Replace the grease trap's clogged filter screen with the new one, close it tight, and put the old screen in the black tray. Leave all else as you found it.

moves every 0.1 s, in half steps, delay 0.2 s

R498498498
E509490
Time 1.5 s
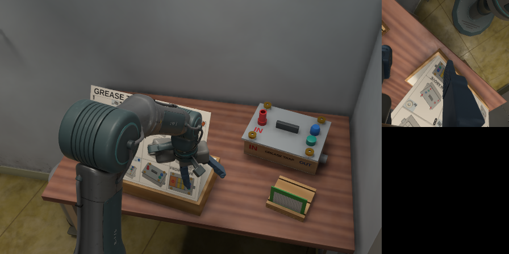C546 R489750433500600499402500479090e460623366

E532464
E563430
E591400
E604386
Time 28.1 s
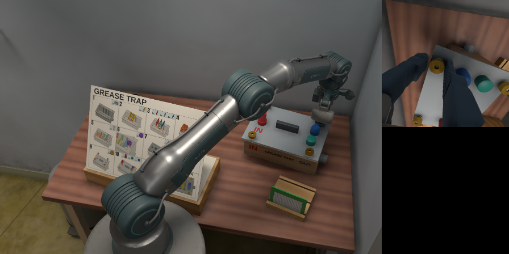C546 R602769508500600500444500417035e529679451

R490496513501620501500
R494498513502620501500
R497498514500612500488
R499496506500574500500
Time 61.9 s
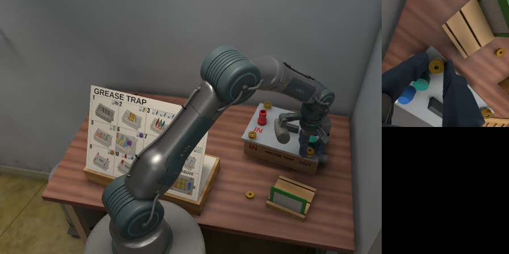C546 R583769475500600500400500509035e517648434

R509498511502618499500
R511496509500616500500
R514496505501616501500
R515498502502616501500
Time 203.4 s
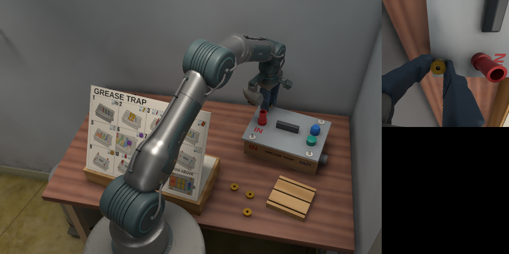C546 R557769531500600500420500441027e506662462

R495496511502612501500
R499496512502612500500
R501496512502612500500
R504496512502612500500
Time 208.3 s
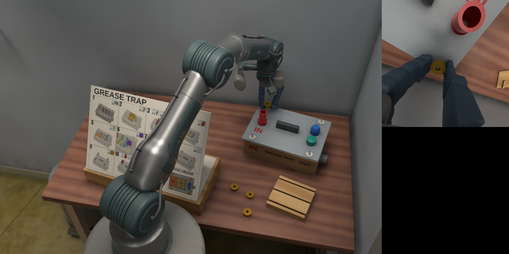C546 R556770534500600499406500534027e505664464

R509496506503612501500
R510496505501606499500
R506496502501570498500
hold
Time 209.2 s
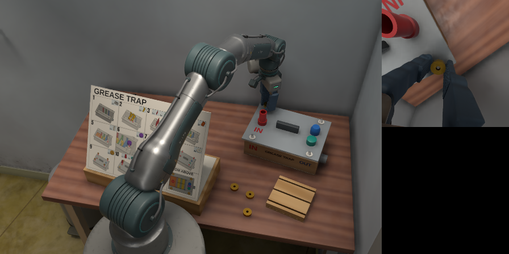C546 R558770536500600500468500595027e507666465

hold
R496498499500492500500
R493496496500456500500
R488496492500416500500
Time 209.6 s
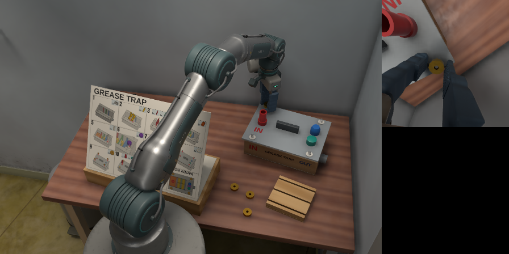C546 R558770537500600499466501594035e507667465

R486496487501392498500
R487498484500388500500
R489498483500388500500
R494496483500388500500
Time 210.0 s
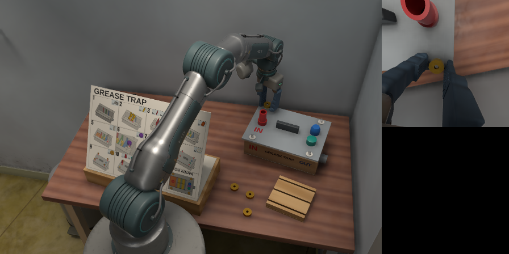C546 R556770535500600500415500553035e505664464

R497496480500388500500
R501496480500388500500
R503498480500388500500
R506496483500388500500
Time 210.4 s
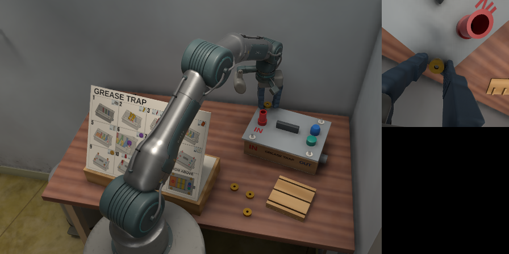C546 R556770532500600500403500478035e505662462

R507496484498388499500
R509498487498388499500
R513498490499388499500
R515498493502388499500
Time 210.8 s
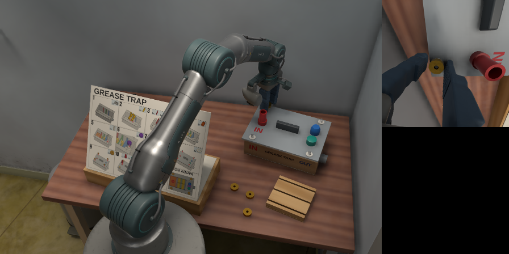C546 R558770529500600500456499410035e506661461

R515496494502388499500
R514496498500394500488
R508496502500430498500
R501498504
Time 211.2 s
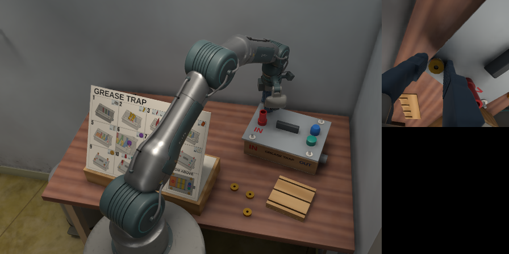C546 R561770529499600500529500404035e508662461

R495496503
R495496496500508500500
R491496495500544500500
R487496496500584500500
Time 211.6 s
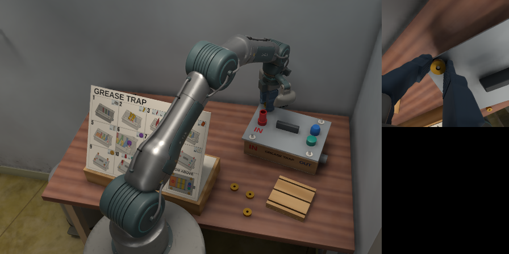C546 R561770529500600500530500405027e507663461

R484496496501608502500
R484496499502614502500
R484496502500614502500
R487496505501614502500
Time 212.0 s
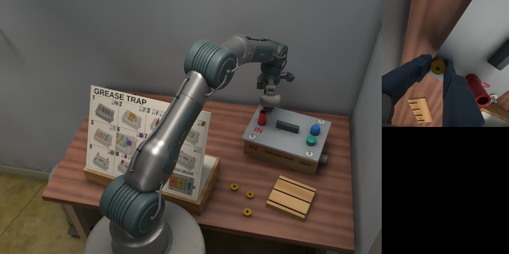C546 R559770529500600500467500406027e506662461

R488496507501612502500
R490496509501612501500
R493496510502612501500
R495496511502612501500
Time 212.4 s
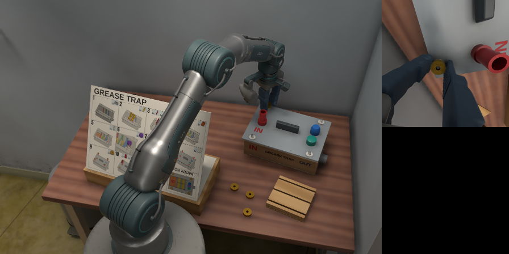C546 R557770531500600499406500466027e505662462

R497496512502612500500
R501496512502612500500
R503496510502612500500
R505496509502612499500
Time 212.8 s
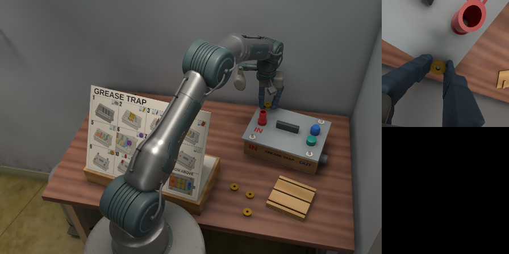C546 R556770534500600499406500534027e505664464

R509496506503612501500
R510496505503606500500
R506496502501568498500
R503496499500528500500
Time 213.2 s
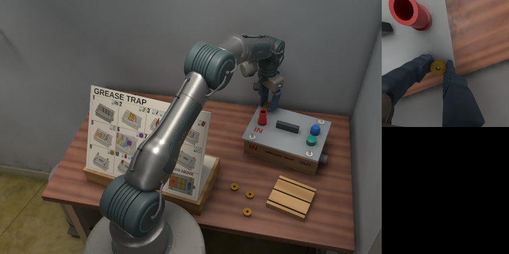C546 R558770536500600500456500590027e507666465

hold
hold
R497496501501500498510
R497496503501500498508
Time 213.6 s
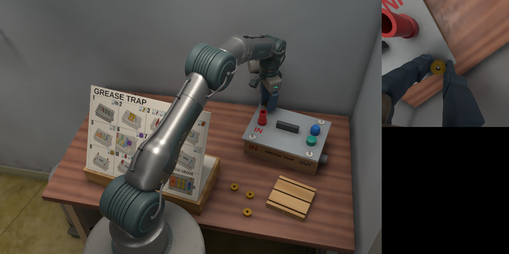C546 R558770536500600500468500595027e507667465

hold
R495496503500492500500
R491496495500456500500
R487496489500414500500
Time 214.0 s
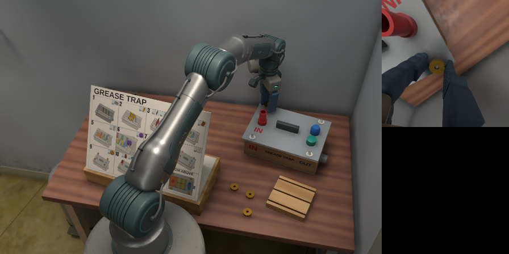C546 R558770537500600500464500593035e507667465

R486496487500392500500
R487498484500388500500
R490498484500388500500
R493496481500388500500
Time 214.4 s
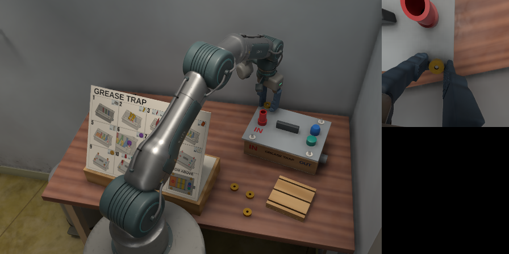C546 R556770535500600500416500554035e505664464

R496496480500388500500
R500496480500388500500
R502498482500388500500
R505496485500388498500
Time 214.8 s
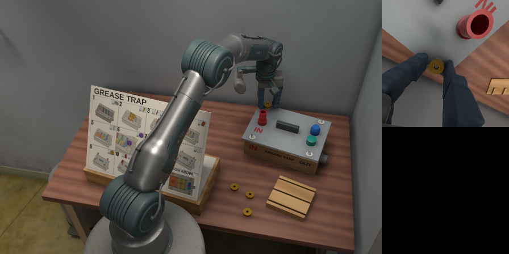C546 R556770532500600500402500478035e505662462

R507496484501388498500
R510496485498388499500
R514498489499390499500
R515498493499390498500
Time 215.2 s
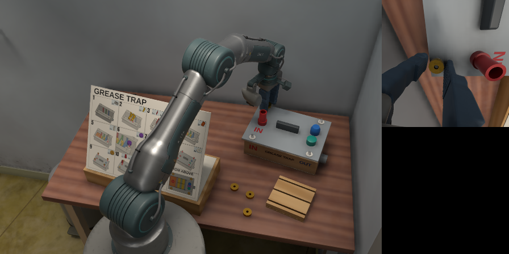C546 R557770529500600500447500415035e506661461

R515496494500388500500
R512496498500394500465
R508496502500432500500
R499498504500472498500
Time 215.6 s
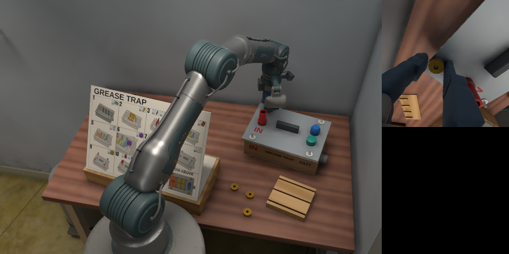C546 R561770528500600500528500404035e508662461

R497496503
R495496496500508500500
R491496495500550500500
R487496496502594501500
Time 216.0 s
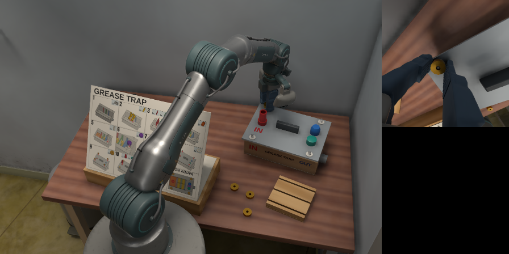C546 R561770529500600499528499404027e508663461

R482496496502620500500
R482496500502624502500
R484496503502624502500
R485496507503626501500
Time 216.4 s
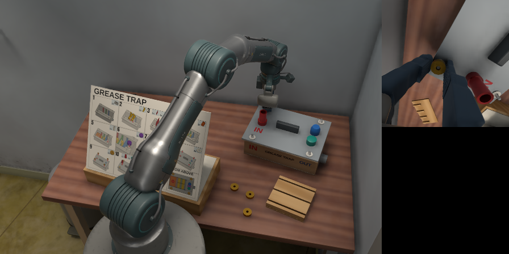C546 R558770530500600499459499409027e506662462

R487496510503626500500
R491496511503626500500
R493496512502624501500
R499496512502624501500
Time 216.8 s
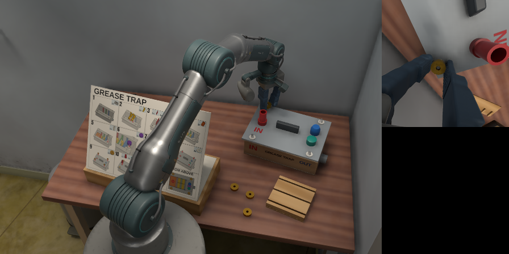C546 R556770532500600499401500484027e505662463

R501496512502624500500
R504496512502620500500
R503496507502590499500
R502496503502556499500
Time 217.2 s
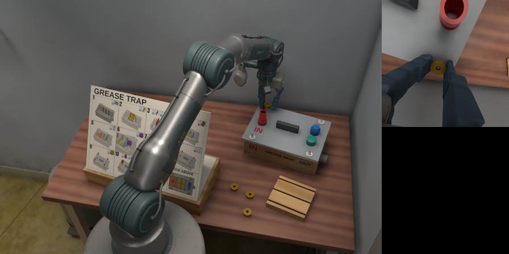C546 R557770534500600499417500555027e506665464

R501496501501536499500
R501496501501532499500
R502496501501532498500
R502496501501532498500
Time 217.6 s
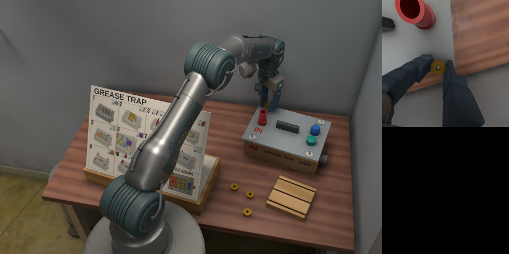C546 R558770535500600499439500579027e506666465

R503496499501532498500
R503496499500530500500
R501496498500522500500
hold
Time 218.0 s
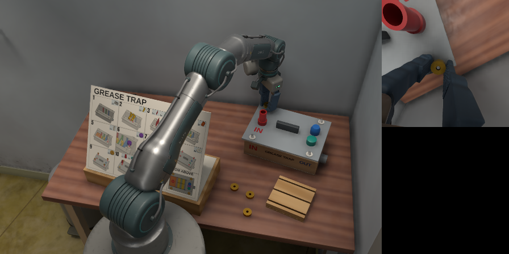C546 R558770536500600500457500590027e507666465

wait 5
R497494497
hold
hold
R497494501500502500510
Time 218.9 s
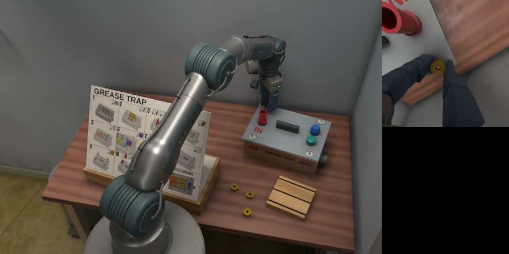C546 R558770536500600500461500592027e507666465

R497494503500502500508
hold
R496496500500496500500
R493498495500468500500
R491498492501440498500
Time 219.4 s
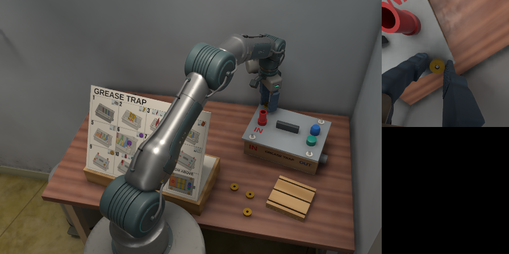C546 R558770537500600500461500592035e506667465

R489496490501424498500
R491496489500424500465
R495498490500450500500
R501498492
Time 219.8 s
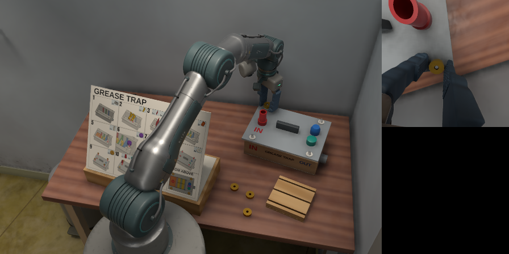C546 R556770536500600500427500569035e505665464

R502496496500498500500
R499496498500502500500
R500496500500512500500
R500496500500522500500
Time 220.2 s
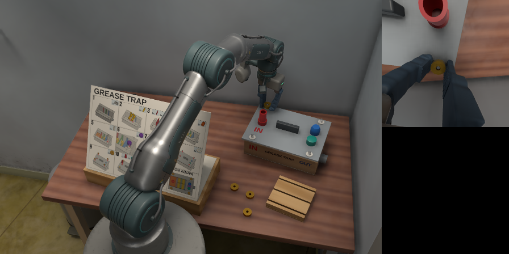C546 R557770534500600500418500557027e506664464

R500496500500528500500
R500496500500528500500
R500496500500520500500
hold
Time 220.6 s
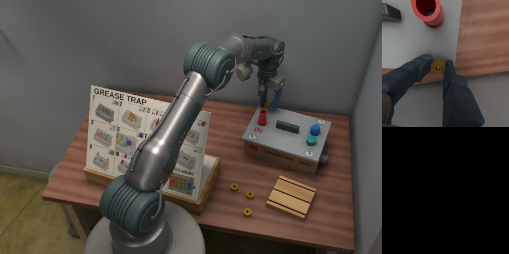C546 R557770535500600500425500567027e506665464

hold
R497496497501506499510
R497496497501504499509
hold
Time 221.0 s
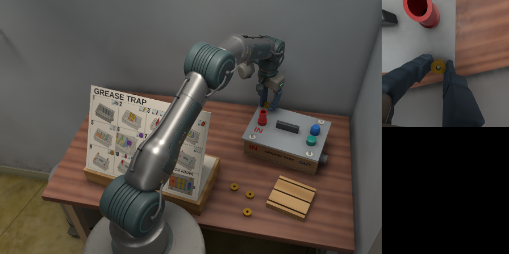C546 R557770535499600500429500570027e506665464

hold
R500494497
R499484499500502500500
R494470500500498500500
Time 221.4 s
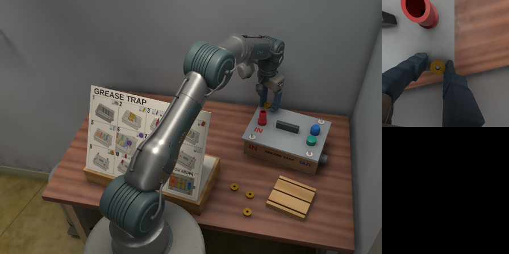C546 R557770535500600500430500571036e506665464

R494454497500484500500
R493444487499466499504
R488440462499446499500
R478442435500432500500
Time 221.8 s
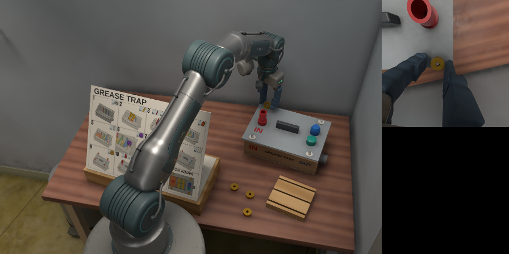C546 R557762535500600500423500563038e504661463

R471456409500436500500
R469474395500446500500
R471492389498452501500
R474502387498454501500
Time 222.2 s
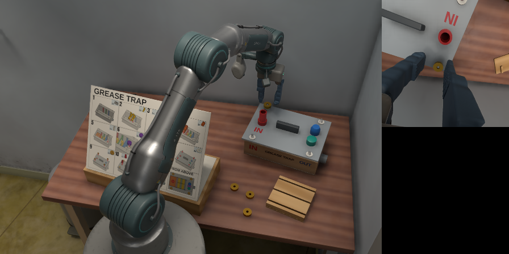C546 R552754522501600500404500529040e499646451

R474512389498456500500
R476516388498458500500
R474522388498460500500
R475524388498460500500
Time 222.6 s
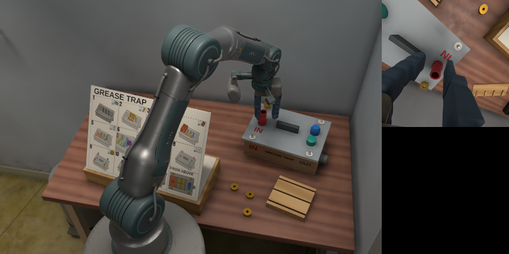C546 R547755499500600501400500497040e494636438

R472528391498464500500
R471532394498466500500
R470538397500468500500
R468544399499470502500
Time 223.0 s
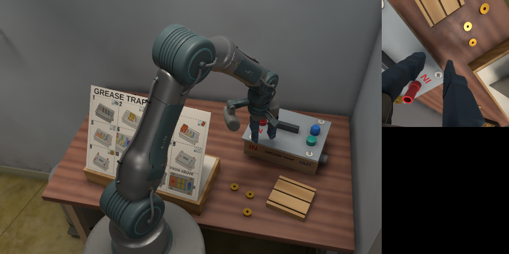C546 R542762475500600500405501468040e491630428

R471556406498470499500
R471570419498468499500
R479584441498468499500
R486590461497470501500
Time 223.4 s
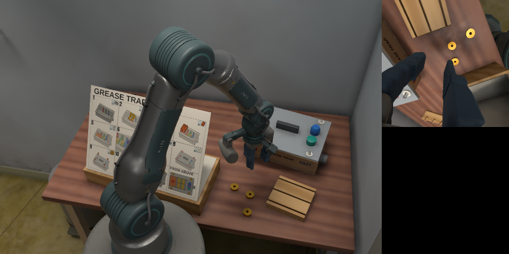C546 R537771458500600501413501450040e494629424

R494578481497478501500
R496554492500484500500
R498526496
hold
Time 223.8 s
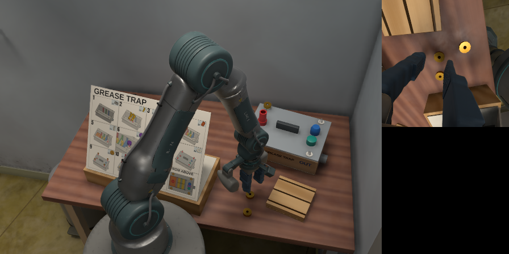C546 R534788452499600500424499435040e504637430

hold
hold
hold
hold
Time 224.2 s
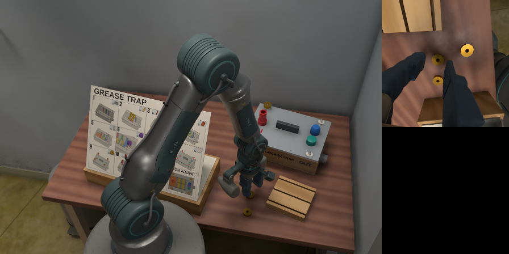C546 R534791451500600500425500433040e505637430

hold
R499498499
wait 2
R497520500
R497540500499502499500
R497548500
R498538499500502500495
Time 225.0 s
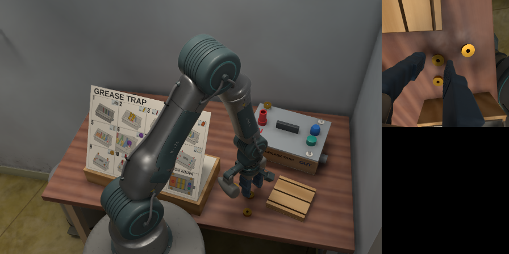C546 R534796452500600499425500434040e508640432

R501522498
R504508501
R503500503
hold
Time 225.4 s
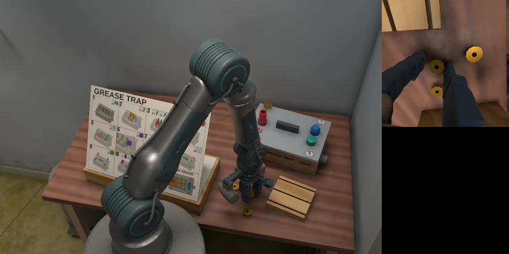C546 R535800452500600499425499434035e512645435

hold
R498498499501500498486
hold
hold
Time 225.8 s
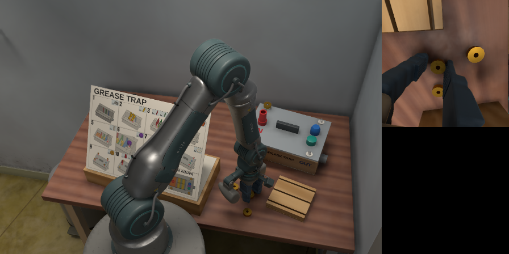C546 R535800452500600500425500434027e511645435

hold
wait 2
R500478497500498500500
R501452498500492500500
R506422502500482500500
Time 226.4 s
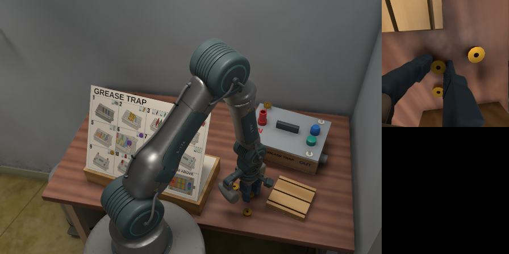C546 R535800452500600500425500434027e511644435

R510406509500472500500
R529402522500466500500
R547412536500466500500
R566432550498468501500
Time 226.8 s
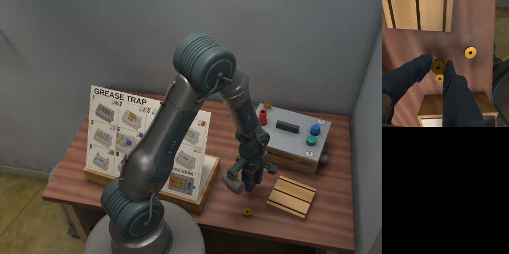C546 R538782455501600500437500422027e500634428

R576448559500470500500
R583458564500472500500
R582460564502472499500
R583460564502472499500
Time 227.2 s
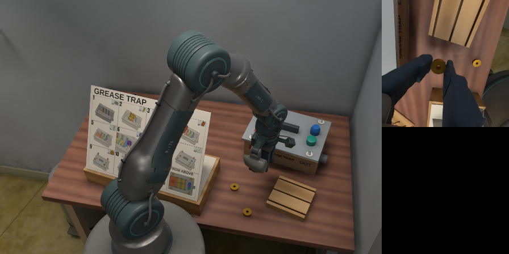C546 R555770468499600499458499409027e501635429

R584462564502472499500
R584464564501472497500
R584468565501472497500
R584470567501472498500
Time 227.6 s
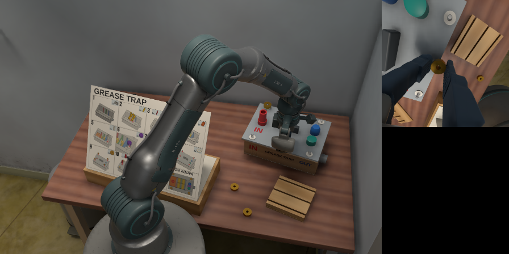C546 R570764480499600499475499403027e509642434

R584474566502470500500
R584478568502470500500
R586482567502470498500
R581490566502464498500
